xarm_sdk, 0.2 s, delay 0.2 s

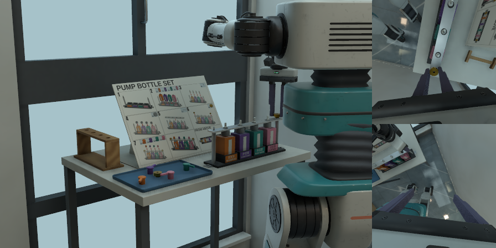R 315 -198 421, 0 0 -100, 0 -100 0, 128. L 506 18 140, 0 0 -100, 59 81 0, 27. Base. Camera -1168 563 465, 97 -12 -21, -12 -99 0
right.set_servo_cartesian([315.0, -198.4, 420.9, -180.0, 0.0, 0.0])
right.set_gripper_position(850)
left.set_servo_cartesian([506.3, 17.8, 140.2, 180.0, -0.2, 143.9])
left.set_gripper_position(179)
base.move(0.0, 0.0, 0.0)

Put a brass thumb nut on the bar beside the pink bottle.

right.set_servo_cartesian([315.3, -198.5, 420.7, -180.0, 0.0, 0.0])
left.set_servo_cartesian([506.3, 17.7, 138.2, 180.0, -0.2, 135.4])
left.set_gripper_position(278)
